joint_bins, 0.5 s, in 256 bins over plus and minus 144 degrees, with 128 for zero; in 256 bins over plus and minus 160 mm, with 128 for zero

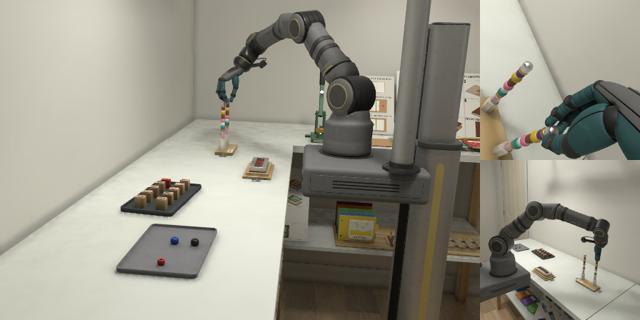R joints 46 40 -12 67 47 75 -98, 444 -338 975, 1 -1 -100, 87 50 0, 8, tips 12 29 105, 21 48 106, 5 50 105. Torso joints 517. Base. Camera 182 1402 1174, 12 -97 -23, -99 -13 3

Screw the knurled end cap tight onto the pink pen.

119 114 122 150 129 102 151 0 129 135 125 127 127 127 128 127 127 128 128 128 128
